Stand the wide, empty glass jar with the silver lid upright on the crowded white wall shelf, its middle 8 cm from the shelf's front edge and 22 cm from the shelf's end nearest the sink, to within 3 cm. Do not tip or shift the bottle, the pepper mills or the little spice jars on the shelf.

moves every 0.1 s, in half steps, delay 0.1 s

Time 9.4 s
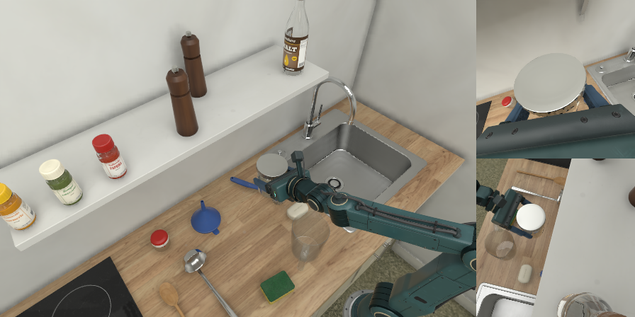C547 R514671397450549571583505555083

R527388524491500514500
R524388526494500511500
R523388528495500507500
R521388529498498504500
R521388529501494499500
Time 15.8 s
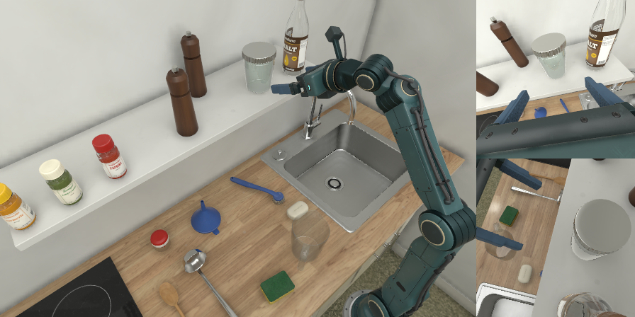C547 R525608415444549567577500564110

done
